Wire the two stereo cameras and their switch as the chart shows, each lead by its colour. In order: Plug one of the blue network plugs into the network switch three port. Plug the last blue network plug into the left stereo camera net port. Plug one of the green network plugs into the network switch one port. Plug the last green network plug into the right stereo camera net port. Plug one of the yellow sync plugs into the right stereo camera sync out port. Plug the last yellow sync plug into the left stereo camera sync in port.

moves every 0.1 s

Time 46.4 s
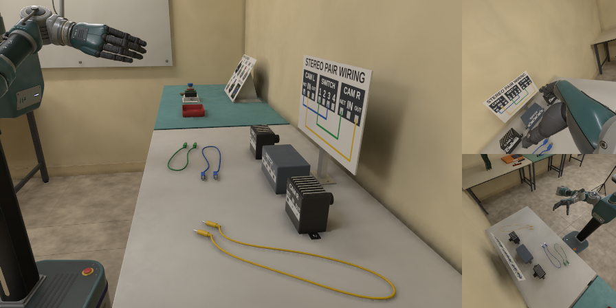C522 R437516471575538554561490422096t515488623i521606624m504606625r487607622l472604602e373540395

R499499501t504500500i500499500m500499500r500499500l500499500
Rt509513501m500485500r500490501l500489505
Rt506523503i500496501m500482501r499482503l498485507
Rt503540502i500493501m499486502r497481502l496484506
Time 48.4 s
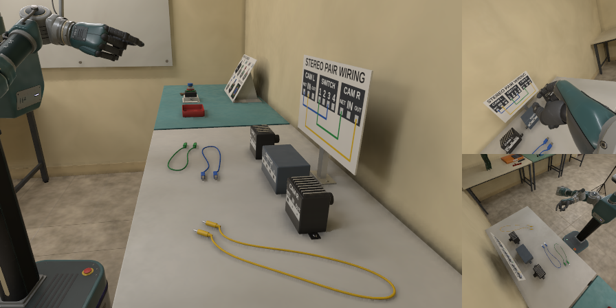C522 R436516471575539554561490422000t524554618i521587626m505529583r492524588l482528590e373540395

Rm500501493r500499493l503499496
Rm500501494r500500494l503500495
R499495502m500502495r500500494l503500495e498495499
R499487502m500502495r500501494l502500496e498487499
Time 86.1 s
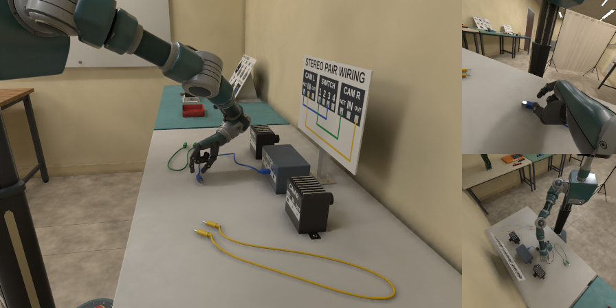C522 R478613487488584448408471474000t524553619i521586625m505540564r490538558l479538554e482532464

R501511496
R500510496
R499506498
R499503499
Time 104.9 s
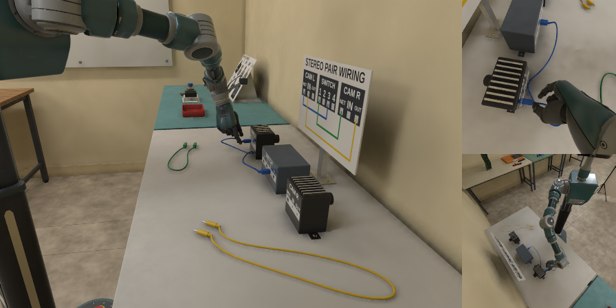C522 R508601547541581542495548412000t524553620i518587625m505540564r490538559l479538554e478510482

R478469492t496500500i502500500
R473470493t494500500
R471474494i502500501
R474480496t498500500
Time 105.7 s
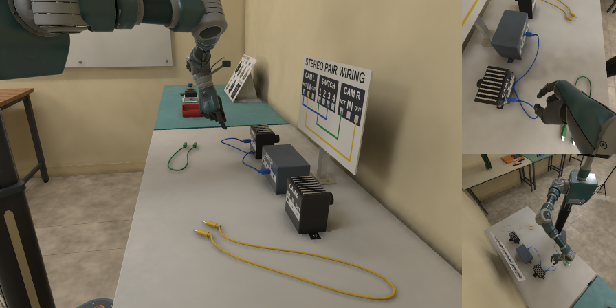C522 R494586544541581542496548412000t518553620i521586625m505540564r490538559l479538554e483496478

hold
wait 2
R498501500
R499508500e499508501
R499517499e499517501
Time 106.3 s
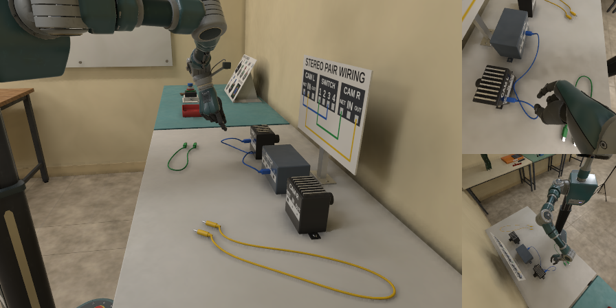C522 R494588544541581542495548412000t518553620i521586625m505540564r490538559l479538554e483497478

R499523499e499523501
R499523500e499523501
R498524500e499525501
R498521500e500523500
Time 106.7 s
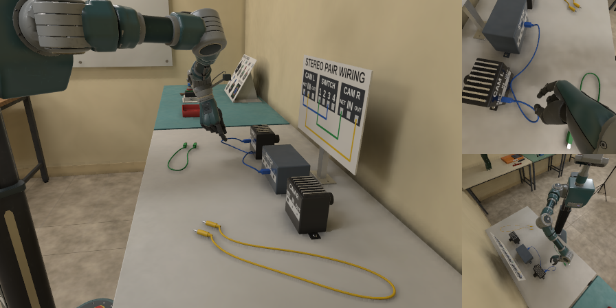C522 R494599544541581542495548412000t518553620i521586625m505540564r490538559l479538554e483507478

R498515499e501520499
R499506499e501512499
Re500504500
R499499500
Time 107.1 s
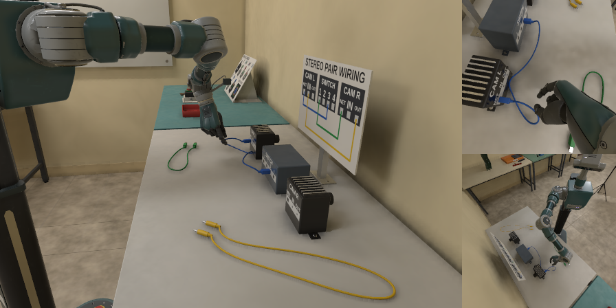C522 R494602544541581542495548412000t518553620i521586625m505540564r490538559l479538554e484512478

R498501500
hold
R498499500500499500500
R493497499498496500500
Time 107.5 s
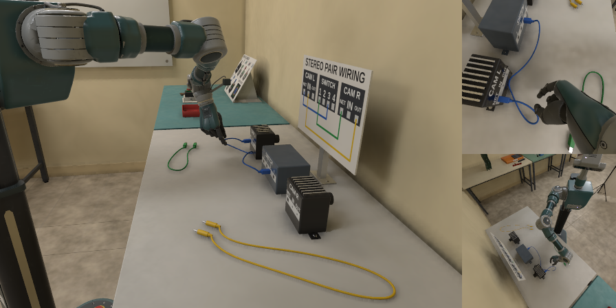C522 R493602544540581542496548412000t518553620i521586625m505540564r490538559l479538554e483512478

R489493499496492500500
R484491500494488499500
R482491500492485498500
R481493500491483497500
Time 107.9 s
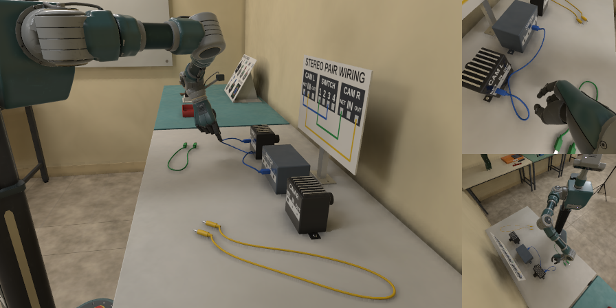C522 R487599544533585541514539409000t518553620i521586625m505540564r490538559l479538554e482509480

R482493499492483497500e495498508
R484494499492483497500e497502505
R484496499492483496500
R484497500492483495500
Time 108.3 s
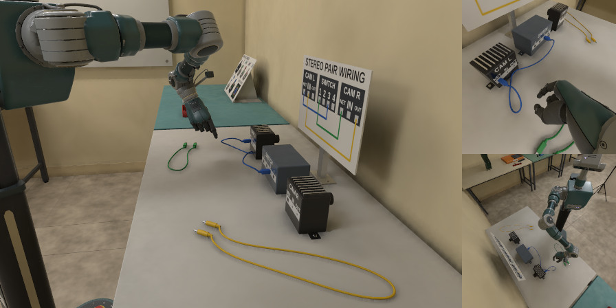C522 R480597544527588539538527412000t518553620i521586625m505540564r490538559l479538554e480508482

R484497500492483495500
R485497500493483495500
R486498500493483494500
R486499499494483493500
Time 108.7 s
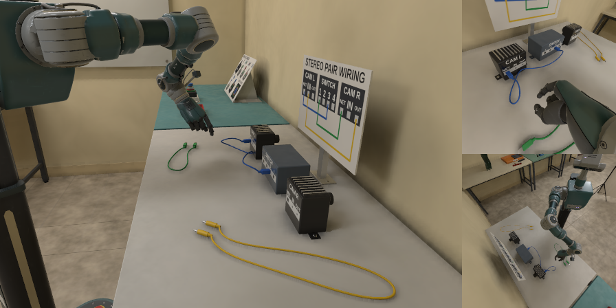C522 R475596544525590536561515422000t518553620i521586625m505540564r490538559l479538554e477506485

R485499500494483493500
R485499500494483493500
R484499500495483493500
R485500499496483492500
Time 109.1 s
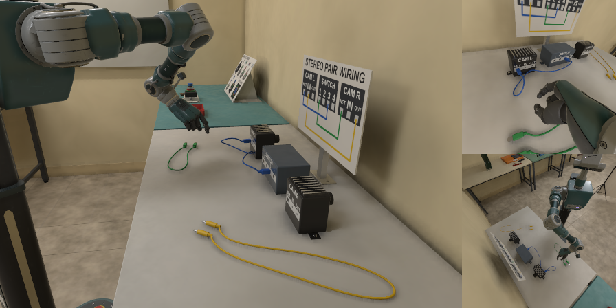C522 R469596544524590536580502440000t518553620i521586625m505540564r490538559l479538554e473503489

R484501499496483492500
R484501499496484492500
R484500499496483491500
R483501499497483491500
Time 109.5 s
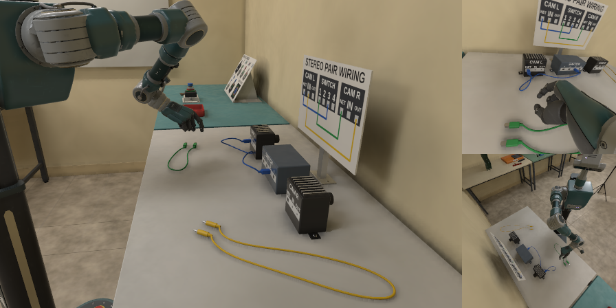C522 R463596543526589537592489462000t518553620i521586625m505540564r490538559l479538554e468502493

R483502499498483491500
R482503499499483491500
R481503499499483491500
R478506499499484492500
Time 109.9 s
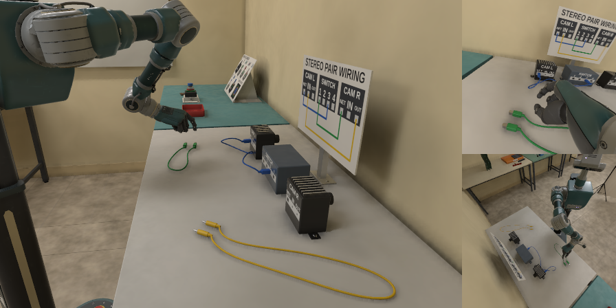C522 R455597543527586542596476486000t518553620i521586625m505540564r490538559l479538554e463501497

R478509501500485492500
R483514504500490495500
R489516506500496498500
R495511505
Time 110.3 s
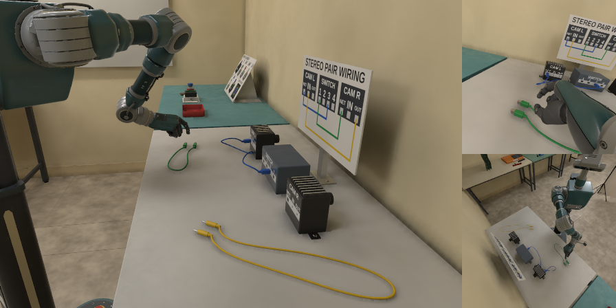C522 R449603545527585545596471497000t518553620i521586625m505540564r490538559l479538554e456506501

R497505502
hold
hold
hold
R498507506500504500500
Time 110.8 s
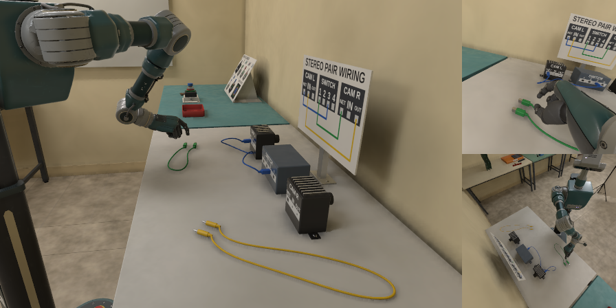C522 R449604546527585545596471497000t518553620i521586625m505540564r490538559l479538554e456507501

R497516513500507500500e500530499
R496521517500509500500e500541497
R498521515500510500500e496541497
R498518512e495533497
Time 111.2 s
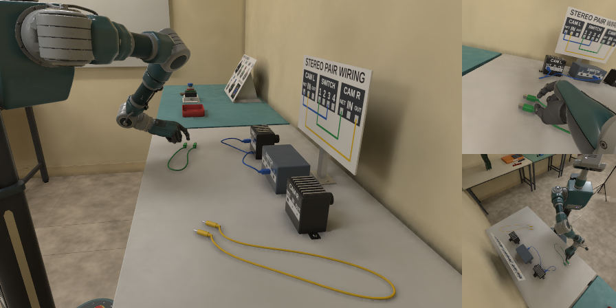C522 R448611552533585541595471485000t518553620i521586625m505540564r490538559l479538554e454521501

R498515507500502500500e500527494
R499512504e501521494
R500511503e500517495
R499507502e501512496
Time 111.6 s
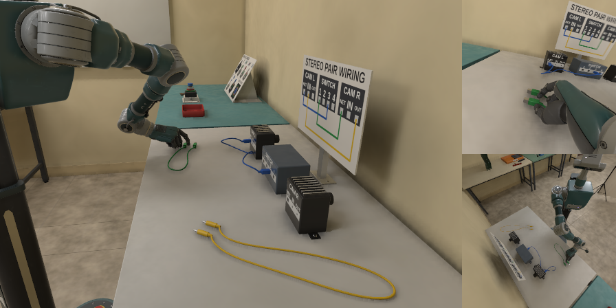C522 R448617554533585540594471484000t518553620i521586625m505540564r490538559l479538554e454531499

R499503501e502509496
Rt505498501e503508496
Rt506497501
hold
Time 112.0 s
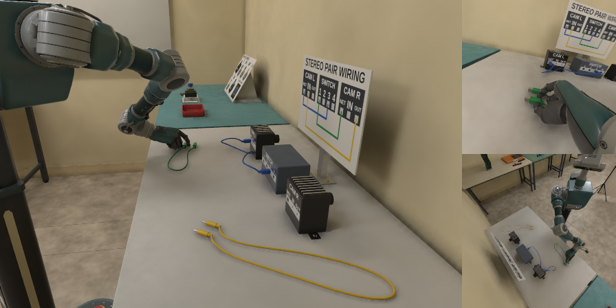C522 R448618555533585540594471484000t523555619i521586625m505540564r490538559l479538554e455534497

Rt504497501
R499500500t504498500
Rt504498500
Rt497499500i500493500
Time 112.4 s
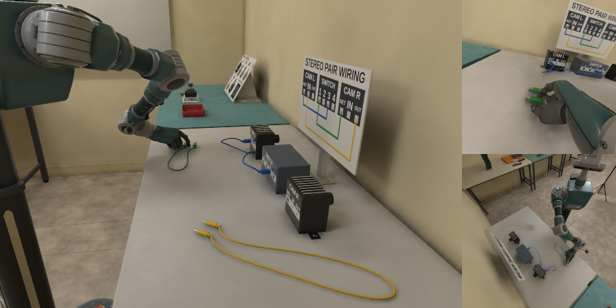C522 R448618555533585541594471484000t528552619i521586625m505540564r490538559l479538554e455534497

Rt492500500i501488501
Rt491501500
R499500499t495499501i500490501
Rt500498500i500489500
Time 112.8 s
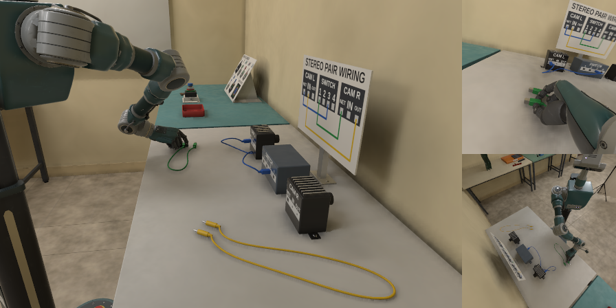C522 R448618555533585541594471484000t522553619i522577627m505540564r490538559l479538554e455534497

Rt504497501i500488500
Rt505498500i500488499
Rt505499500i500491499
Rt504501499i500493499
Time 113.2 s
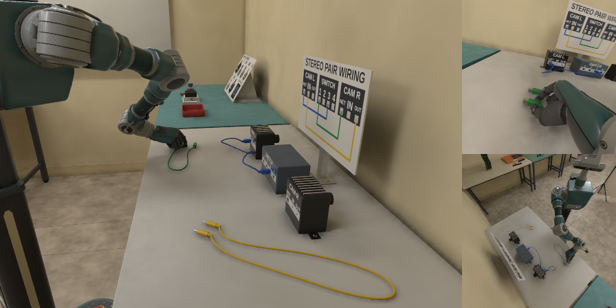C522 R448618555533585541594471484000t527549620i522571627m505540564r490538559l479538554e455534497

Rt502501499i500495499
hold
Rt499501499
hold
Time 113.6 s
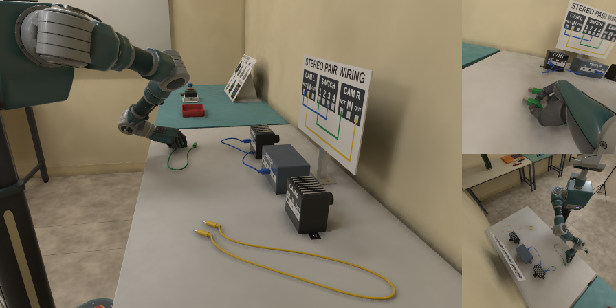C522 R448618555533585541594471484000t529548620i523571627m505540564r490538559l479538554e455534497

R499499499e503503497
R500491498e509502494
R503483495500501501500e516499491
R508481490501502503500e523497487
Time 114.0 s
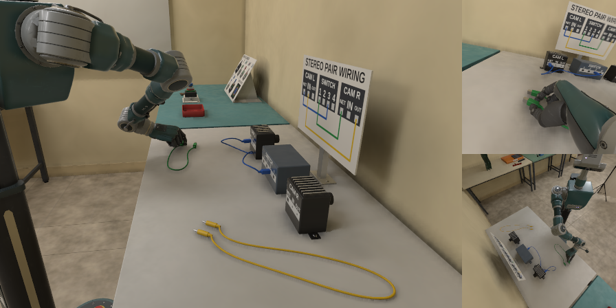C522 R448615554533585540594472483000t529547620i523570627m505540564r490538559l479538554e458534495

R513484485502505506500e526497484
R516489483503507509500
R516492481503508511500
R517495480504510513500
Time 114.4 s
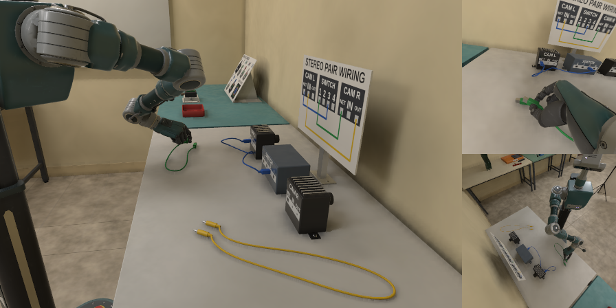C522 R454610548527587541595482476000t529547620i523570627m505540564r490538559l479538554e470532488

R517496480505511514500
R517497480506511514500
R515497481506511514500
R514498482507512514500
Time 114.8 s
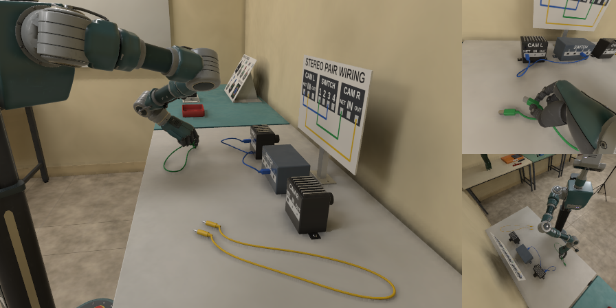C522 R461608539515588545591506458000t529547620i523570627m505540564r490538559l479538554e481531476

R514499482507512514500
R514499483507511513500
R513498483508511513500
R512498483509511512500
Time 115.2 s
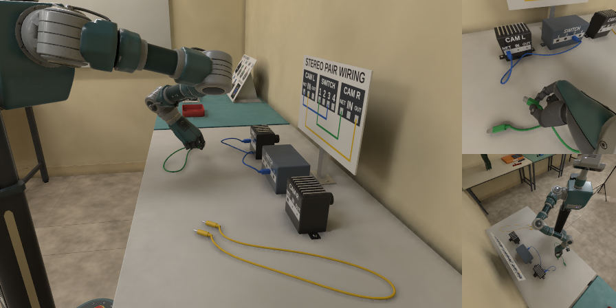C522 R467608532506585552579528445000t529547620i523570627m505540564r490538559l479538554e490531462

R512499483510511512500
R512499484510511512500
R512499484511511511500
R512499484511511511500
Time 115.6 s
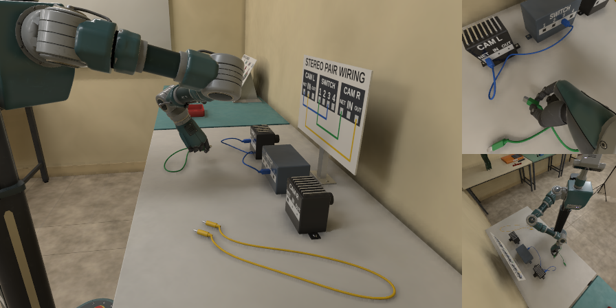C522 R472607526502578562565546440000t529547620i523570627m505540564r490538559l479538554e495532447

R512499483511511510500
R512499483512511510500
R511500483513511509500
R511500483513512509500
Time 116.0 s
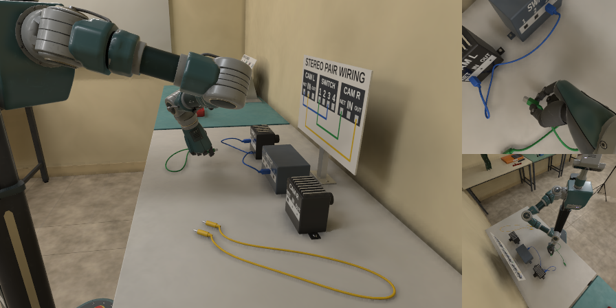C522 R478607519503565576544567441000t529547620i523570627m505540564r490538559l479538554e498533431

R511499483513511508500
R512499482513511508500
R512499482514511507500
R512500481514511506500
